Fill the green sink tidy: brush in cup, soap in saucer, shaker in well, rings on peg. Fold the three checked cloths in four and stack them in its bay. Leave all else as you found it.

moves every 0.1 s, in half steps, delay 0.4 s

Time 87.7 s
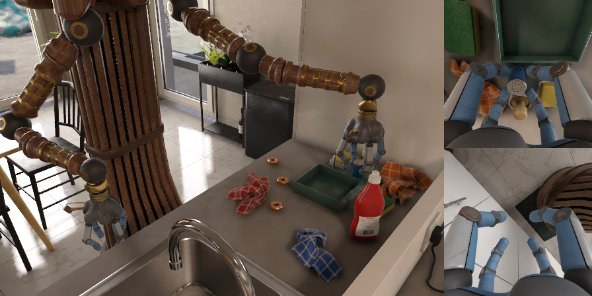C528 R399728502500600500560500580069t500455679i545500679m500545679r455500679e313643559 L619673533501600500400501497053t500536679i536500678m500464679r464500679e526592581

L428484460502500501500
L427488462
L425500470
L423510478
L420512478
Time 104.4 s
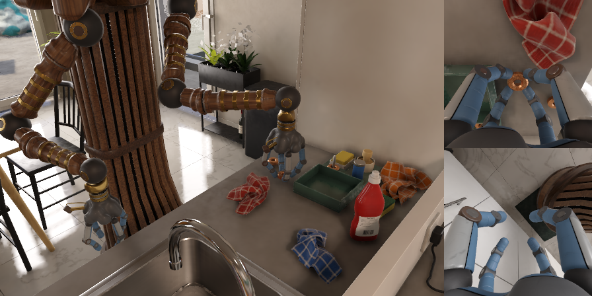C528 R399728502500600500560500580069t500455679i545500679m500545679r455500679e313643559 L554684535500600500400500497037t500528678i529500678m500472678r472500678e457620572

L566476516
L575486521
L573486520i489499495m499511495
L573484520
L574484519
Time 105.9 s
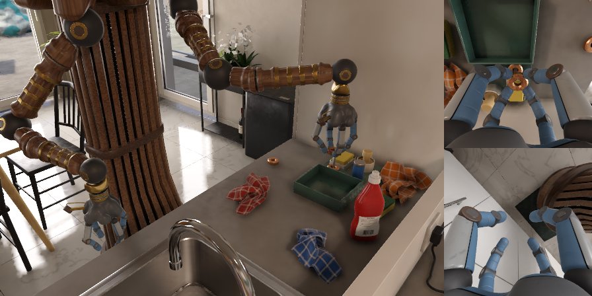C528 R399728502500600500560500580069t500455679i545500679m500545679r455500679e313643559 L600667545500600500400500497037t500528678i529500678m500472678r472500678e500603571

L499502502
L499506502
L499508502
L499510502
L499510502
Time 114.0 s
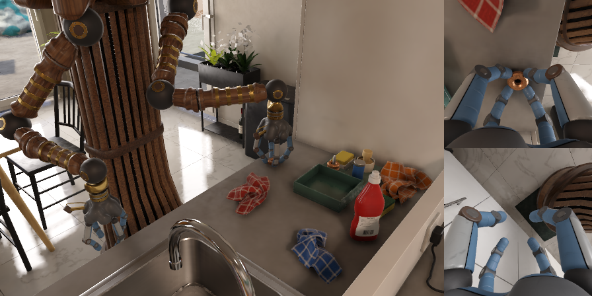C528 R399728502500600500560500580069t500455679i545500679m500545679r455500679e313643559 L549690570500600500400500496038t500529679i529500680m500471680r472500680e445623575

Lt500495498
Li493500497
Lr509500496
L499498502t500494497i492500496m499509496
L499488502
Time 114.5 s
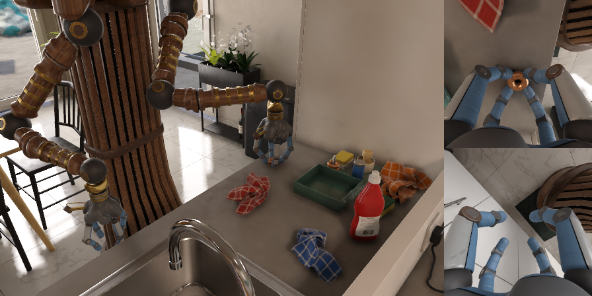C528 R399728502500600500560500580069t500455679i545500679m500545679r455500679e313643559 L549691570500600500400500496036t500528679i529500678m500472679r473500679e445623575

L501476503r510500495
L500472504m499510495
L501468503i491500496
L511454497t500493497e512476482
L520440493r511500495e524466474
L525432491
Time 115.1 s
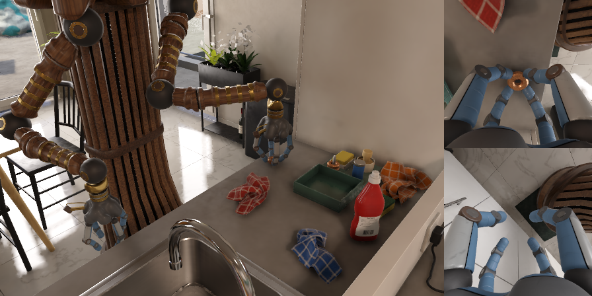C528 R399728502500600500560500580069t500455679i545500679m500545679r455500679e313643559 L549688570500600500400500497036t500528678i529500678m500473679r473500679e445622574

L531436490
L552456476t500492497i490500496m499511495r512500495
L576478467
L587486464e584468485
L588486462t500492496e583464487
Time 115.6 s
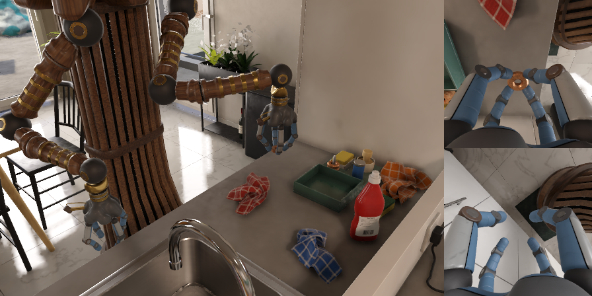C528 R399728502500600500560500580069t500455679i545500679m500545679r455500679e313643559 L553674568500600500400500496036t500528678i529500678m500473678r473500679e450615570

L588486462e584468494
L588486462e585470499
L586486461e586466502
L582488463e581468506
L563498473e563480510
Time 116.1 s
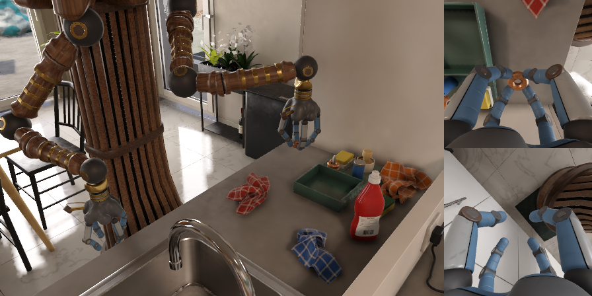C528 R399728502500600500560500580069t500455679i545500679m500545679r455500679e313643559 L573667559499600501400499496036t500528679i528500678m500473678r473500679e470607565

L539512483e540494511
L528518486e529498509
L525516489
L516510495
L506502501
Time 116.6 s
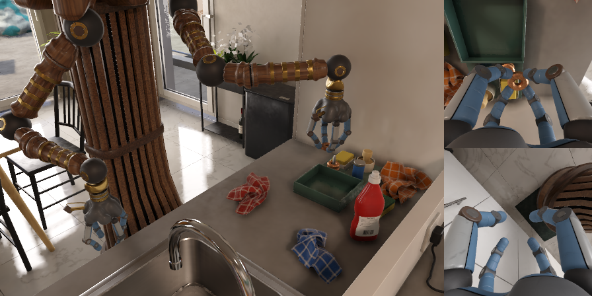C528 R399728502500600500560500580069t500455679i545500679m500545679r455500679e313643559 L596665548499600501400499496036t500528678i528500678m500473678r473500679e496598567

hold
hold
L497504501
L497508501
L499508502
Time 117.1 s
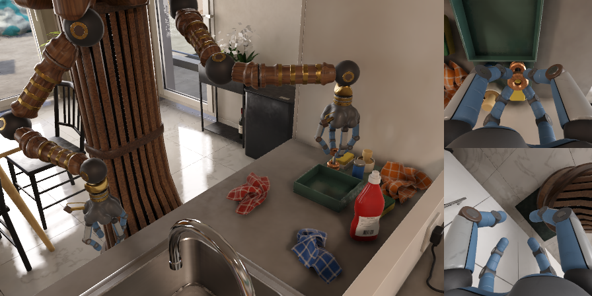C528 R399728502500600500560500580069t500455679i545500679m500545679r455500679e313643559 L601668546500600501400500496036t500528678i528500678m500473678r473500679e500598568

L499508502
L501510503
L500512504
L500512504
L499510502
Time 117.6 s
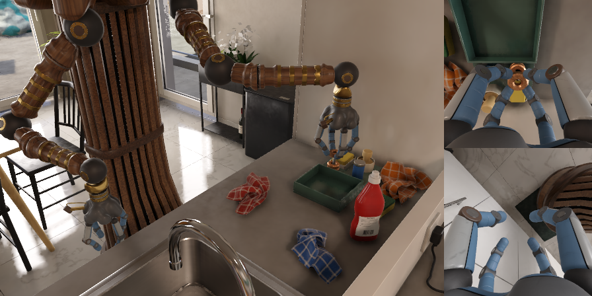C528 R399728502500600500560500580069t500455679i545500679m500545679r455500679e313643559 L601669545500600500400500496036t500528678i528500678m500473678r473500679e499599569

L499510502
L500512504
L500514504
L498512503
L498506503
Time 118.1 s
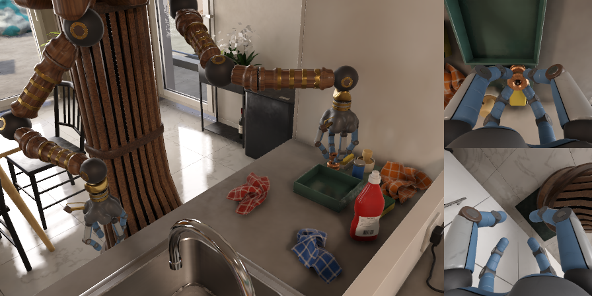C528 R399728502500600500560500580069t500455679i545500679m500545679r455500679e313643559 L601673545500600500400500496036t500528678i528500678m500473678r473500679e499600569

hold
hold
Lt500496498i495500498m500506498r506500497
Lt500499500i499500500m500501500r501500500
Lt500501500i501500500m500499500r499500500
